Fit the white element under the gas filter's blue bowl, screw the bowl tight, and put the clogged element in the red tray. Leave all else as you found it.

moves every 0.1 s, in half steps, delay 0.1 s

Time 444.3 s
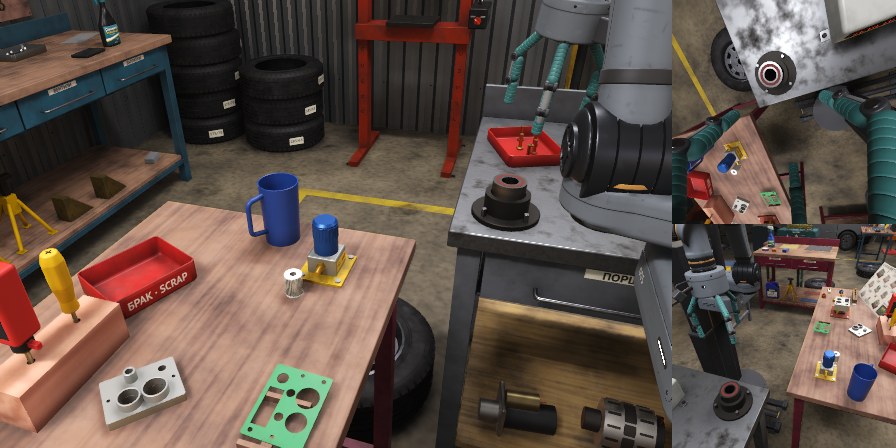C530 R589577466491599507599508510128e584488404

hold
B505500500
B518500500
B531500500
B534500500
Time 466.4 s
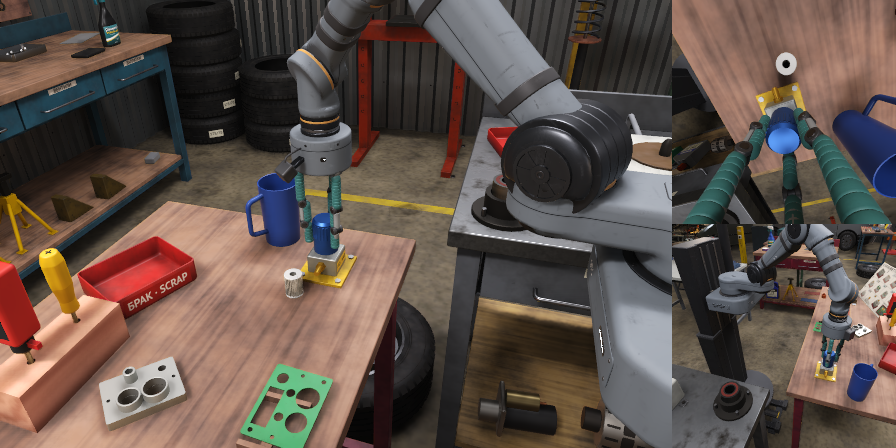C530 R495623450500600500404500470043e525509420

R500500500500392500500
R500500500500392502500
R500500500500394500500
R500500500500394500500
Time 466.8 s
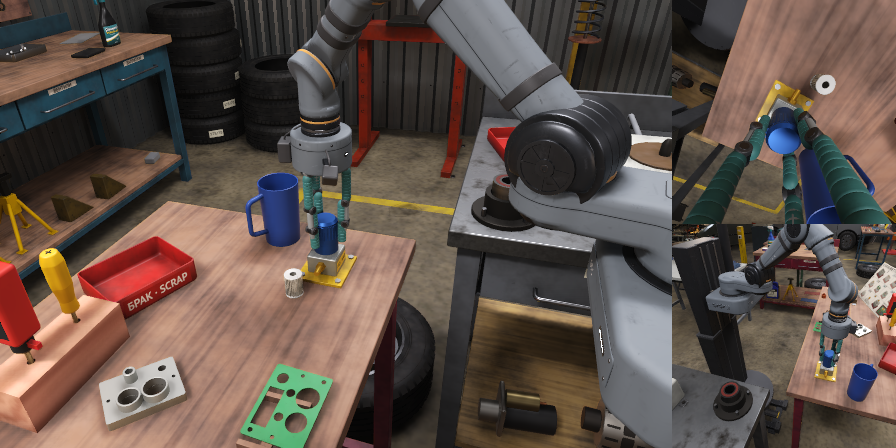C530 R495623450500600500456500410043e526508422

R500500500500392500500
R500500500500392500500
R500500500500394500500
R500500500500394500500
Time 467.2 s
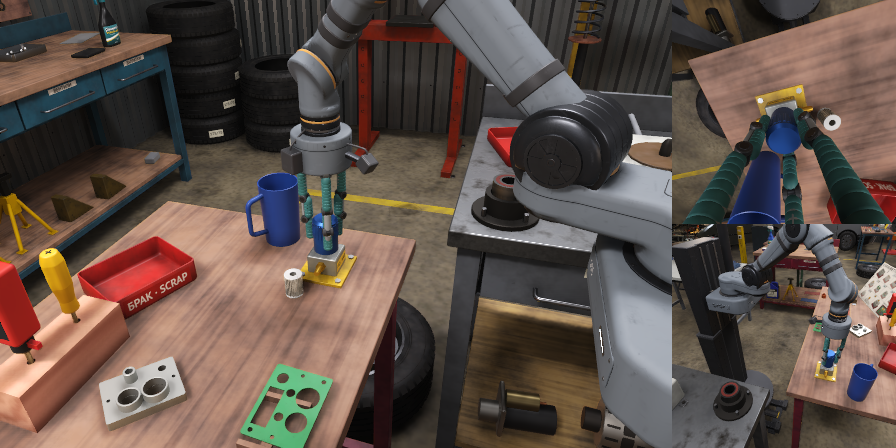C530 R495623450500600500536500407043e527508424

R500500500500394500500
R500500500500392500500
R500500500500392500500
R500498500500392500500
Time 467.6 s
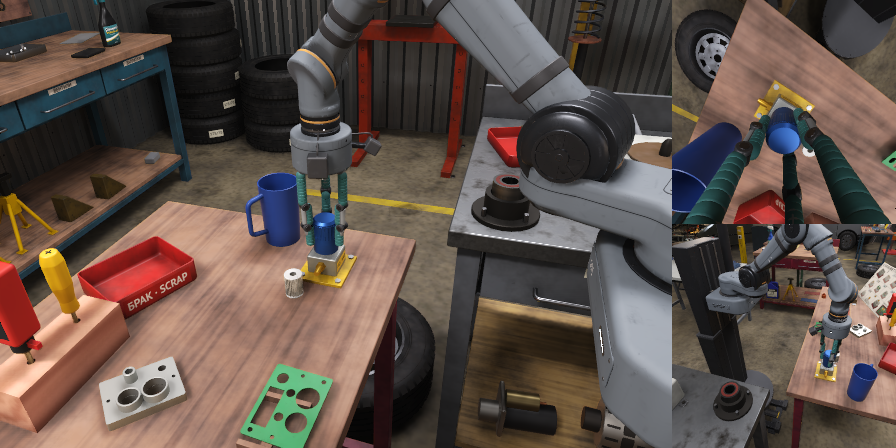C530 R495623450500600500593500463043e528508425

R498496500500392500500
R498496500500396500500
R498494500500416502500
R498494500500442502500
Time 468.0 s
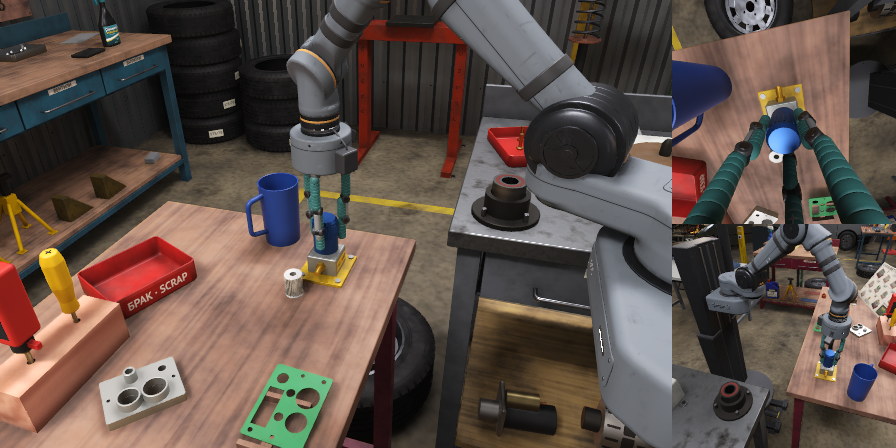C530 R495623450500600500593500536043e529508426

R498494500500470502500
R498494500500490502500
hold
hold
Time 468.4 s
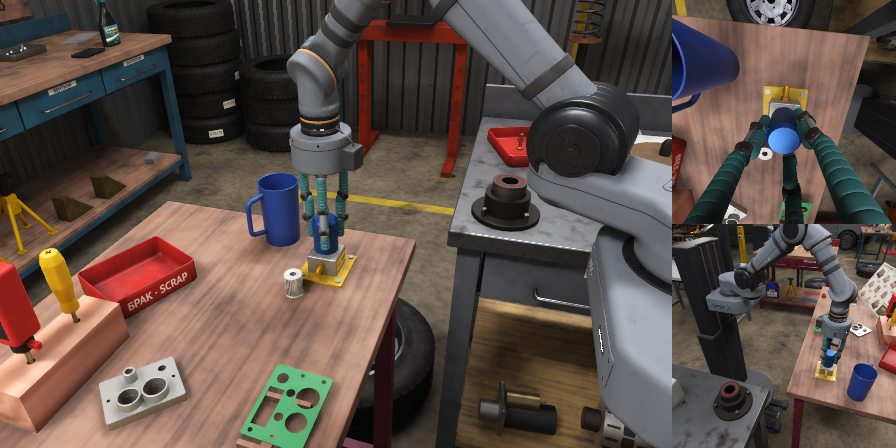C530 R495623450500600500587500549043e530508426

R498496500500502502510
R498500500500506502500
R500502500500524500500
R502504500500546500500
